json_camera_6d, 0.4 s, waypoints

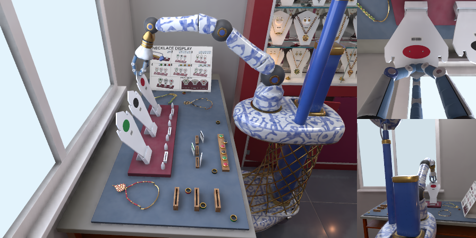R -205 -242 1225, -32 78 53, -52 32 -79, 4, tips 0 -8 145, 6 1 145, -14 8 150. Base. Camera 1602, -1 -84 -55
{"arm": {"position": [-0.205, -0.242, 1.225], "rotation": [0.790, 0.531, -0.306, -0.523, 0.324, -0.788], "gripper": 0.004, "thumb": [0.000, -0.008, 0.145], "index": [0.006, 0.001, 0.145], "middle": [-0.014, 0.008, 0.150]}, "base": [0.000, 0.000, 0.000]}

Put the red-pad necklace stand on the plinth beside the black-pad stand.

{"arm": {"position": [-0.208, -0.226, 1.235], "rotation": [0.788, 0.537, -0.301, -0.520, 0.320, -0.792], "gripper": 0.000, "thumb": [0.000, 0.002, 0.141], "index": [-0.008, -0.005, 0.136], "middle": [0.008, -0.004, 0.136]}, "base": [0.000, 0.000, 0.000]}
